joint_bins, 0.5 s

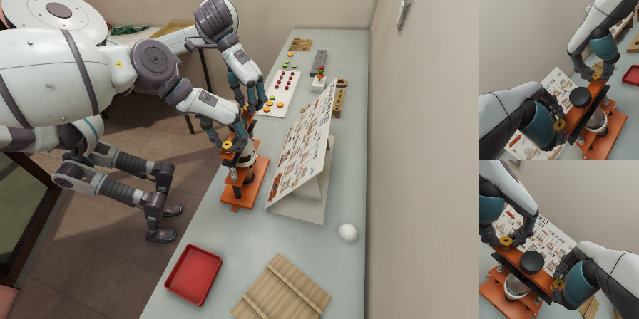R joints 26 130 23 124 93 -55 66, 655 -306 282, 1 0 -100, 99 -17 1, 19, tips 21 38 153, 34 76 155, 9 79 154. L joints 131 21 -69 102 76 -82 39, 708 -144 280, 0 0 -100, -75 66 0, 20, tips 21 -36 153, 34 -78 155, 9 -76 154. Torso joints 279. Base. Camera 755 -737 697, -11 66 -74, 99 4 -11

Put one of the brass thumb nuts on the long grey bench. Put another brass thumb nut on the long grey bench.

124 105 138 119 152 138 43 9 128 128 128 128 128 128 128 128 128 140 122 119 132 109 102 196 11 129 124 127 128 129 128 128 129 128 129 128 128 128
